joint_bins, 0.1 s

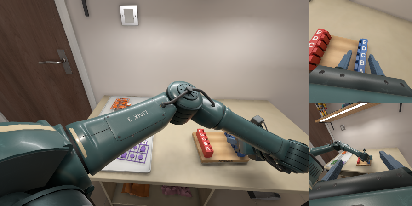R joints 5 34 64 138 -61 90 -13, 282 -302 342, 64 76 -7, 77 -64 1, 110. L joints 89 -11 -113 65 -126 91 119, 575 -19 60, 61 45 -65, 59 -81 0, 50. Torso joints 317. Base. Head 35 35. Camera 101 50 483, 67 47 -57, 58 -82 0

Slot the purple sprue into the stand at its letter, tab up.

128 128 128 128 128 128 128 255 133 142 136 148 136 129 127 117 128 128 128 128 128 128
